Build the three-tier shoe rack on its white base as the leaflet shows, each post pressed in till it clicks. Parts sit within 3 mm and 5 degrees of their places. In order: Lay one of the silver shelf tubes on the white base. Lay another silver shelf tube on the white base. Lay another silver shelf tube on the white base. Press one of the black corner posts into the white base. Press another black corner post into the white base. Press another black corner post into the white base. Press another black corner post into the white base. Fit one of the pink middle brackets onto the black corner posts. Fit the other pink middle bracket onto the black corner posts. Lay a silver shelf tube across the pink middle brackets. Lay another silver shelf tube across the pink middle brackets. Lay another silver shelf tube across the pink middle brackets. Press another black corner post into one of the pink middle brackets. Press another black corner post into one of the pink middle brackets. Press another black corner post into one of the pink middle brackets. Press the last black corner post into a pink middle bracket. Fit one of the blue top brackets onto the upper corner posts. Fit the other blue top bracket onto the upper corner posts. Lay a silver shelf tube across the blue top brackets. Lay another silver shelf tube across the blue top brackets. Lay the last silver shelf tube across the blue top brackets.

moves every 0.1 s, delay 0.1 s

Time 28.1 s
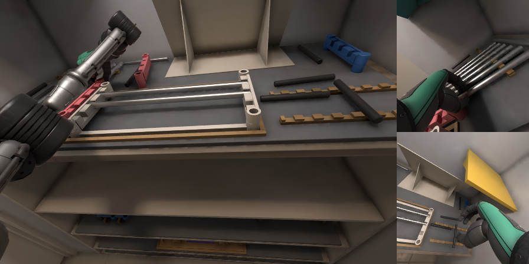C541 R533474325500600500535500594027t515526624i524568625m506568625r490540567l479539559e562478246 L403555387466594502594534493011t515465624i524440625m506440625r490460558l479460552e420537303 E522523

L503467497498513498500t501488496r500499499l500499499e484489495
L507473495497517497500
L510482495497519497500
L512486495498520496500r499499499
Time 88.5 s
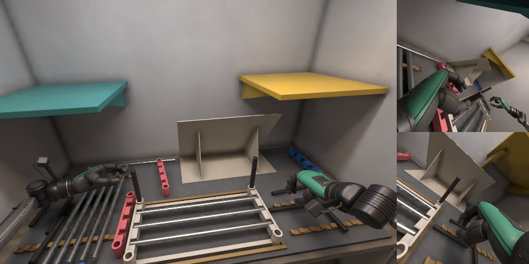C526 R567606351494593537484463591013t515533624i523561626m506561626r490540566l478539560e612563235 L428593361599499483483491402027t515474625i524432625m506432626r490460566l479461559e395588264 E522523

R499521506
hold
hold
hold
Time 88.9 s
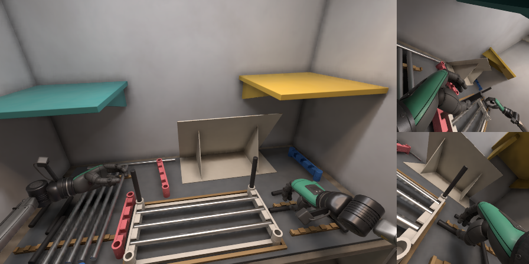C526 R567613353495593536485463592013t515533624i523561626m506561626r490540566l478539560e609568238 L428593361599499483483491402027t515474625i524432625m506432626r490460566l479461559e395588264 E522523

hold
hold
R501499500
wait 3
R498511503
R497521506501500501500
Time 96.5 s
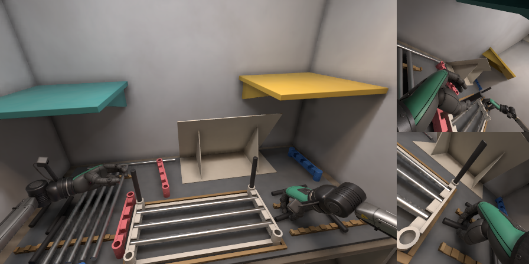C526 R567623351499600508484492598011t515535624i524559625m506563624r490542560l479540554e605564247 L428593361599499483483491402027t515474625i524432625m506432626r490460566l479461559e395588264 E522523

R500472499501502505500
R500465497503503511500
R498471493503504516500
R496479490503505518500m500498500r500500501l500500501
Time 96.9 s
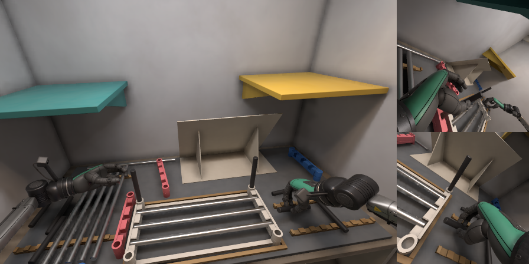C526 R567615350492599509487490599010t515536624i524560625m506561624r490542560l479540554e607562244 L428593361599499483483491402027t515474625i524432625m506432626r490460566l479461559e395588264 E522523

R495483490503506519500t501505498i499496499
R495487490503506519500t501506498i499495499m500498500r499500500l500501500
R495487490503505519500r500500498l500501498
R494488489503505519500t500502499i500496499m500500501
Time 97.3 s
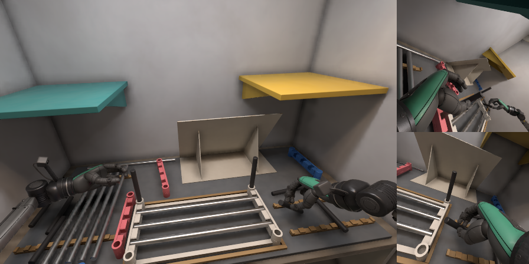C526 R564607346465592515499483599003t516540622i523557624m506559624r490542560l478541555e611562237 L428593361599499483483491402027t515474625i524432625m506432626r490460566l479461559e395588264 E522523

R494488489503506519500t500501500i500499500m500499500r500501497l500500498
R494489490502506519500t499494502i501502501m500500501r500499507l501498506
R496492494502503513500t499497502i500499501m500497501
R499497497501501505500t499499502m500497501
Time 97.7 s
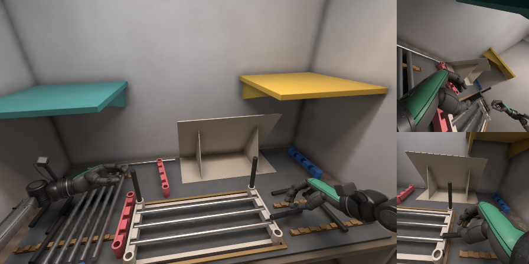C526 R561602342446582521510481598002t516540622i523556624m506558624r490541560l479540554e614564229 L428593361599499483483491402027t515474625i524432625m506432626r490460566l479461559e395588264 E522523

Rt500502501i500496500m500496500
Rt500504500i500496500m500495500
Rt500501500i500499500m500500501
R499502501500498497500t500492500i500510500m500508500
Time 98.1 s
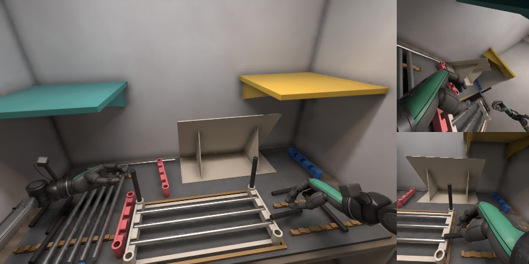C526 R561601341443579522512481597000t515540624i524552625m506553625r490541566l479539559e614565228 L428593361599499483483491402027t515474625i524432625m506432626r490460566l479461559e395588264 E522523

R498505504499496492500t500487500i500514500m500513499
R496508507498494487500
R494510508497492484500m500505500
R494511508497491482500
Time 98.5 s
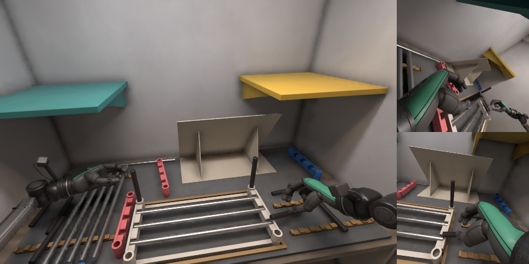C526 R560603343450584519505481598020t515529624i524564625m506565625r490541566l479539559e613564231 L428593361599499483483491402027t515474625i524432625m506432626r490460566l479461559e395588264 E522523

R494510508497491481500
R495508508497491482500
R494505508497491482500
R494504507497491482500
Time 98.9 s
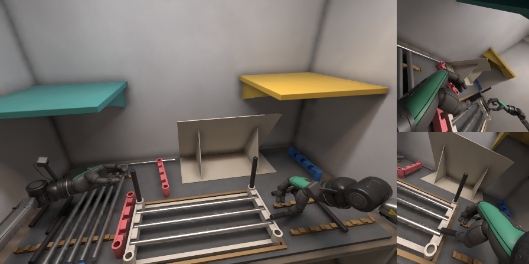C526 R559608346473596509487487598024t515527624i524566625m506566625r490541566l479539559e610563240 L428593361599499483483491402027t515474625i524432625m506432626r490460566l479461559e395588264 E522523

R494503507497491482500
R495508505497492485500
R496515504498494488500
R498514502499497493500
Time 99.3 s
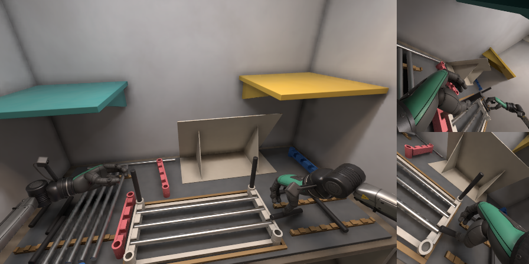C526 R557611348495600503473495596024t515527624i524566625m506566625r490541566l479539559e605560248 L428593361599499483483491402027t515474625i524432625m506432626r490460566l479461559e395588264 E522523

R500508500
hold
R500503499500500500500
R500503500t501500501
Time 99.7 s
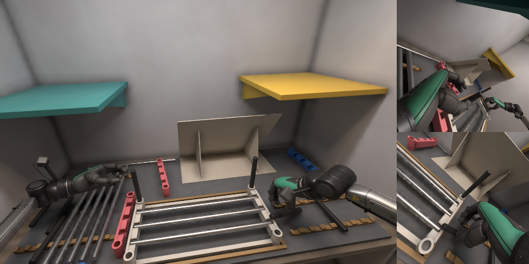C526 R557613349500600503471497596024t515528624i524566625m506566625r490541566l479539559e603560250 L428593361599499483483491402027t515474625i524432625m506432626r490460566l479461559e395588264 E522523

R500506500500499500500
R501514498500498500500
R502521496499497500500
R502525497
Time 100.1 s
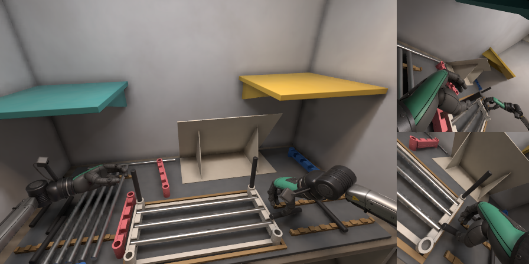C526 R557614349500600504469496595023t514528624i524566625m506566625r490541566l479539559e604560251 L428593361599499483483491402027t515474625i524432625m506432626r490460566l479461559e395588264 E522523

R501527499
R500514503
R500505500
R500503499
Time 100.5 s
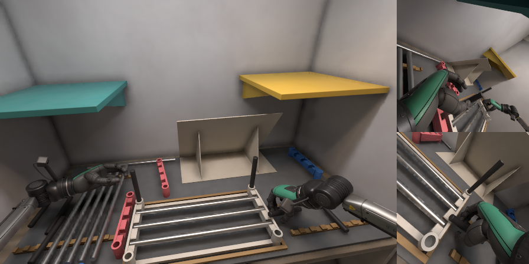C526 R557622348500600502468498595024t515527625i524566625m506566625r490541566l479539559e602562249 L428593361599499483483491402027t515474625i524432625m506432626r490460566l479461559e394588263 E522523

R500504499
R500505501
R500506501
hold
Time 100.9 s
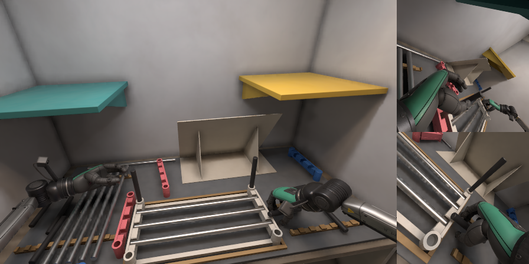C526 R557624348500600502468498595024t515527625i524566625m506566625r490541566l479539559e602563250 L428593361599499483483491402027t515474625i524432625m506432626r490460566l479461559e395588264 E522523

hold
hold
Rt499500499
Rt500506499i500496500m500496500
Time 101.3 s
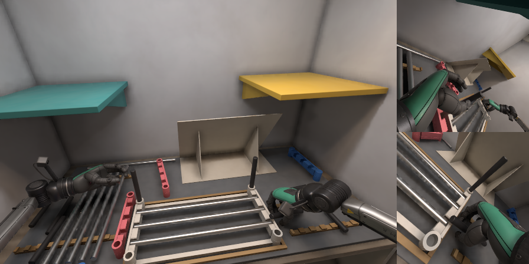C526 R557624348500600502468498595024t515528625i524566625m506566625r490541566l479539559e602564250 L428593361599499483483491402027t515474625i524432625m506432626r490460566l479461559e395588264 E522523

Rt500506500
Rt500504500i500496500m500495500
Rt500504500i500495500m500495500
Rt500505500m500495500
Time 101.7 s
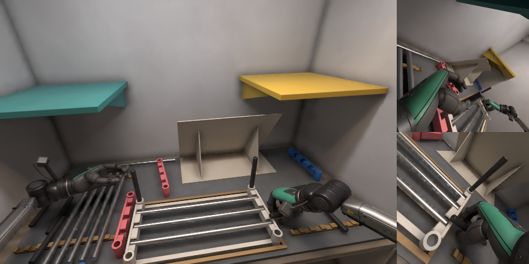C526 R557624348500600502468498595015t515532625i524562625m506561625r490541566l479539559e602564250 L428593361599499483483491402027t515474625i524432625m506432626r490460566l479461559e395588264 E522523

R500500501i500495500m500495500
Rt500505500i500495500m500495500
Rt500506500i500495500m500495500
Rt500506500i500495500m500495500
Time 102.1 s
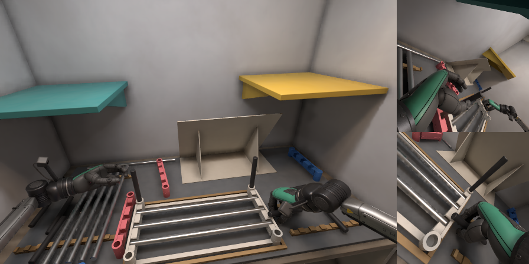C526 R557624348500600502468498595004t515536625i524555626m506555625r490541566l479539559e602564250 L428593361599499483483491402027t515474625i524432625m506432626r490460566l479461559e395588264 E522523

Rm500499500
Rt500507498i499496499m500497499r500500499
Rt501512496i499494498m499494498r500500497l500500498
Rt502517493i498492497m499491496
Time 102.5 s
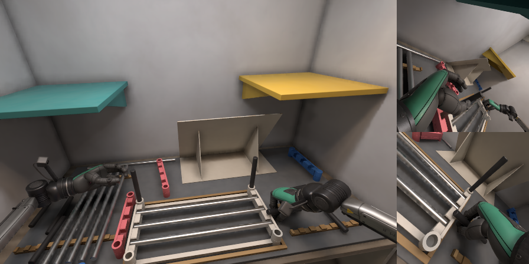C526 R557624348500600502468498595000t515542625i524551625m506551625r490541565l479539559e602564250 L428593361599499483483491402027t515474625i524432625m506432626r490460566l479461559e395588264 E522523

Rt501509497i499496499m500495498r500500497l501500497
Rt501513495i498494498m500494497r500500497
Rt501512495r500500498
Rt500504499i500498499m499498499r500500501l500500501
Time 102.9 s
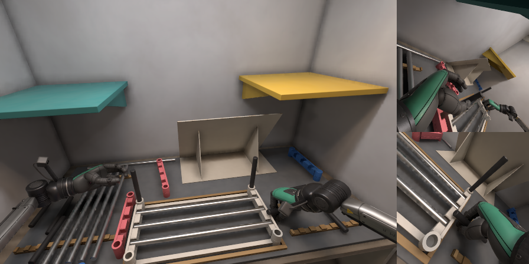C526 R557624348500600502468498595000t515543624i524551626m507550625r490541562l479539556e602564250 L428593361599499483483491402027t515474625i524432625m506432626r490460566l479461559e395588264 E522523

Rt500499500i500501500m499500500
Rt500499500i500502500m500501500
Rt500498500i500503500m500503500r500500501l500500501
Rt500493500i501508500m500509500r500500502l500500501
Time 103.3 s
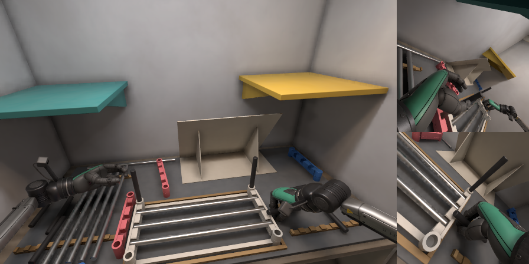C526 R557624349500600502468498595000t515541624i524552626m506551625r490541563l479539557e602564250 L428593361599499483483491402027t515474625i524432625m506432626r490460566l479461559e395588264 E522523

Rt500487500i500512500m500514500l500500502
Rt500488500i500511500m500512500r500500502
Rt500490500
hold
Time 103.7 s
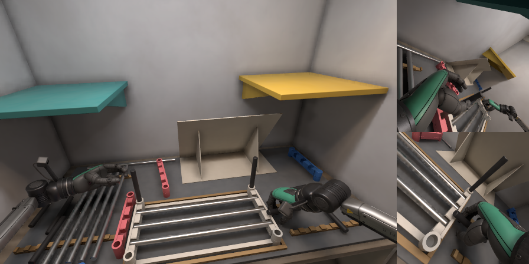C526 R557624349500600502468498595020t515530624i524564625m506565625r490540565l479539559e602564250 L428593361599499483483491402027t515474625i524432625m506432626r490460566l479461559e395588264 E522523

hold
Rt500499500
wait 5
Rt499500500
R500498500t499501501
R500484499
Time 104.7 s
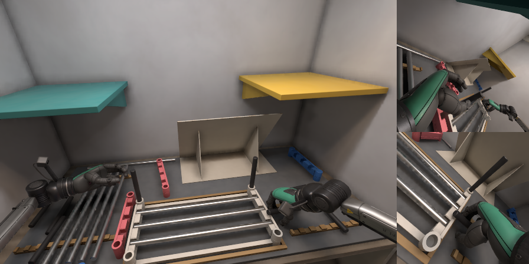C526 R557624349500600502468498595025t515526624i524566625m506566625r490540566l479539559e602564250 L428593361599499483483491402027t515474625i524432625m506432626r490460566l479461559e395588264 E522523

R500470499501500501500t500501500
R499464498507500502500
R498472496511499504500
R497489496512499504500
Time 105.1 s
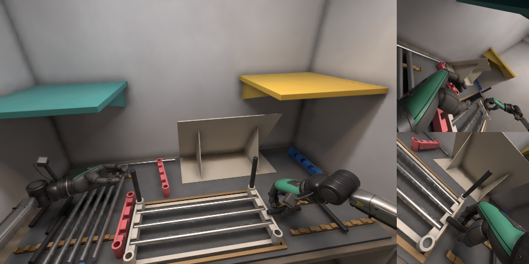C526 R557613348498600508468492594024t515527624i524566625m506566625r490540566l479539559e605561248 L428593361599499483483491402027t515474625i524432625m506432626r490460566l479461559e395588264 E522523

R498506498509499503500
R498512499
hold
hold
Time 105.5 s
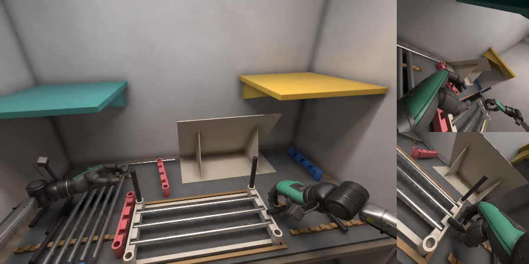C526 R556614348494598518467481593024t515527624i524566625m506566625r490540566l479539559e607563243 L428593361599499483483491402027t515474625i524432625m506432626r490460566l479461559e395588264 E522523

hold
hold
R502506503496499499500
R503512505491498497500
R502513505490498497500
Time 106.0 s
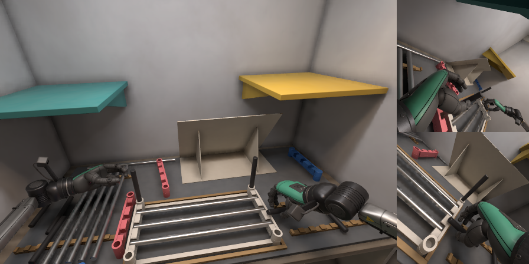C526 R556615348495598517467483593024t515527624i524566625m506566625r490540566l479539559e607563244 L428593361599499483483491402027t515474625i524432625m506432626r490460566l479461559e395588264 E522523

R501509503493499498500
R501509501497500499500
R501510500
R500510500
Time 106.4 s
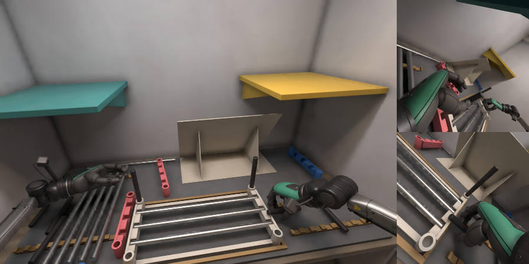C526 R557619349498600506465493593024t515527624i524566625m506566625r490540566l479539559e604562249 L428593361599499483483491402027t515474625i524432625m506432626r490460566l479461559e395588264 E522523

R500508501
R500506501
R500505501
hold
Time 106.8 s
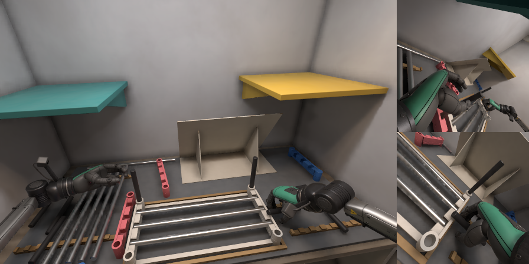C526 R557623349498600506465493593024t515527624i524566625m506566625r490540566l479539559e603564249 L428593361599499483483491402027t515474625i524432625m506432626r490460566l479461559e395588264 E522523

R500501500
Rt501501500
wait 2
Rt500505500i500495500m500495500
hold
Rt500505500i500494500m500495500
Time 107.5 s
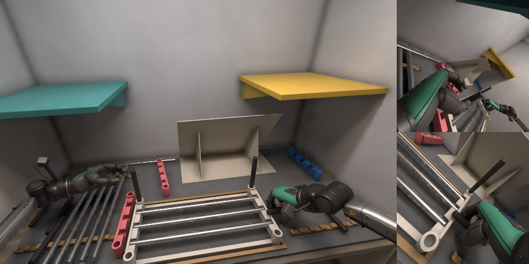C526 R557624350498600506465493593021t515528624i524565626m506565625r490540566l479539559e602564249 L428593361599499483483491402027t515474625i524432625m506432626r490460566l479461559e395588264 E522523

Rt500505500i500494500m500495500
Rt500505500i500494500m500495500
Rt500505500i499494500m500495500
Rt500505500i499494500m500495500
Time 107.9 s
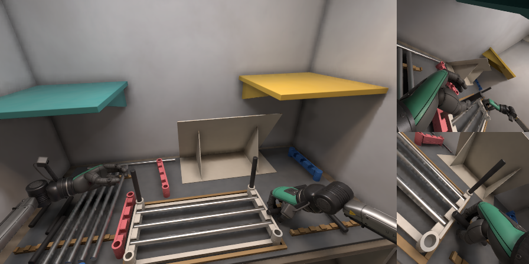C526 R557624350498600506465493593010t515534625i524558626m506559625r490540566l479539559e602564249 L428593361599499483483491402027t515474625i524432625m506432626r490460566l479461559e395588264 E522523

Rt500505500m500495500
Rt500506500m500496500
Rt500505499i500497499m500498499
Rt501510497i499493498m500496498r500500498l500501499
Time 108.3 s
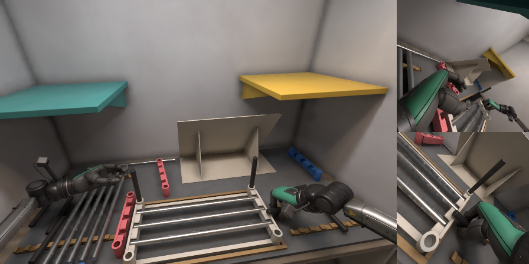C526 R557624350498600506465493593000t515540625i523551626m506552625r490540566l479539559e602564249 L428593361599499483483491402027t515474625i524432625m506432626r490460566l479461559e395588264 E522523

Rt502515493i498490496m500493496r500500497l501500497
Rt502517493i497490496m499492496l501500497
Rt501512495i498493497m499495497
Rt500504500i499499500m500499500r500500501l500500501
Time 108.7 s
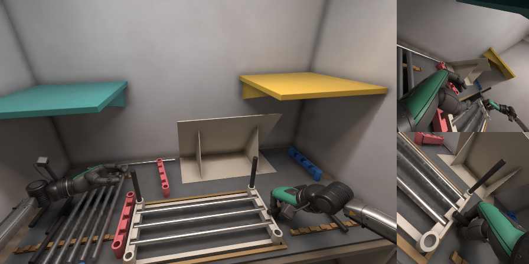C526 R557624350498600506465493593000t515543624i524549625m506550624r491540563l479539557e602564249 L428593361599499483483491402027t515474625i524432625m506432626r490460566l479461559e395588264 E522523

Rt500499501i500502501m501502501
Rt500498500i500502500m500502500
Rt500498500i500501500m500503500l500500501
Rt500498500i500502500m500503500
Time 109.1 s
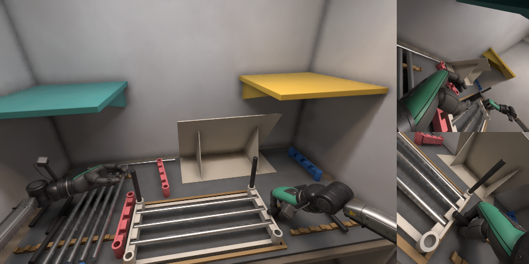C526 R557624350498600507465493593000t515541625i524551626m506551625r491540564l479539558e602564249 L428593361599499483483491402027t515474625i524432625m506432626r490460566l479461559e395588264 E522523

Rt501495499i501510500m500506500r500500501
Rt501488499i501513498m500511500l500500501
Rt501486499i500519499m500511500r500500501
Rt500492500i500510500l500500501
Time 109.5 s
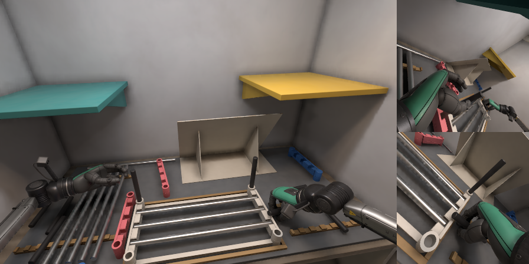C526 R557624350498600507465493593008t515535624i524557625m506559625r491540565l479539559e602564249 L428593361599499483483491402027t515474625i524432625m506432626r490460566l479461559e395588264 E522523

Ri499503501r499500501
Rt500499501
Rr500500501
Ri500499500
hold
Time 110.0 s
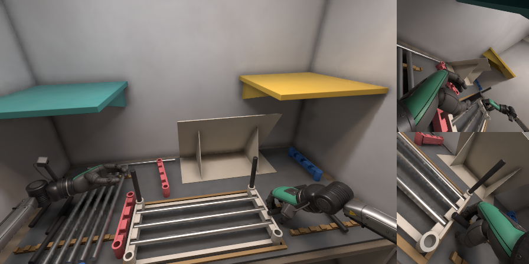C526 R557624350498600507465493593024t515527624i523566625m506566625r490540566l479539560e602564249 L428593361599499483483491402027t515474625i524432625m506432626r490460566l479461559e395588264 E522523

Rt499500500
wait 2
R500498500
R500487499t500501500
R502475497
R509471488502503500500
R518476476503506501500
